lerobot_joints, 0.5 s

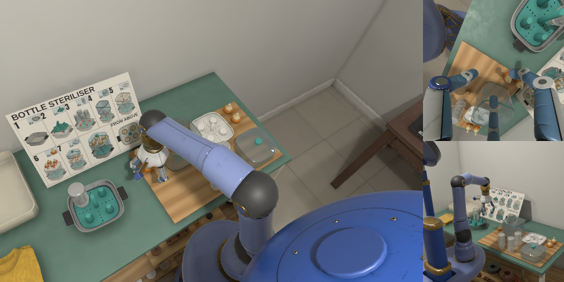R joints -66 9 -54 106 9 68 6, 429 122 209, 1 2 -100, 100 6 1, 63, tips 0 -40 146, 35 20 147, -34 20 147. Torso joints 515. Base. Camera 4 348 1111, 38 -42 -82, -57 -81 14
{"j1.pos": -66.3, "j2.pos": 9.4, "j3.pos": -53.9, "j4.pos": 106.0, "j5.pos": 9.3, "j6.pos": 68.0, "j7.pos": 5.9, "grip.pos": 45, "thumb_x.pos": 0.0, "thumb_y.pos": -39.5, "thumb_z.pos": 146.2, "index_x.pos": 34.8, "index_y.pos": 19.9, "index_z.pos": 146.9, "middle_x.pos": -34.1, "middle_y.pos": 20.2, "middle_z.pos": 146.6, "t1.pos": 515.4, "forward.pos": 0.0, "left.pos": 0.0, "turn_left.pos": 0.0}

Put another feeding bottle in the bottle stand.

{"j1.pos": -64.2, "j2.pos": -9.6, "j3.pos": -58.5, "j4.pos": 120.0, "j5.pos": -8.8, "j6.pos": 65.3, "j7.pos": 0.4, "grip.pos": 45, "thumb_x.pos": 0.0, "thumb_y.pos": -39.5, "thumb_z.pos": 146.2, "index_x.pos": 34.7, "index_y.pos": 20.0, "index_z.pos": 146.9, "middle_x.pos": -34.9, "middle_y.pos": 20.7, "middle_z.pos": 145.9, "t1.pos": 513.9, "forward.pos": 0.1, "left.pos": 0.2, "turn_left.pos": 0.0}
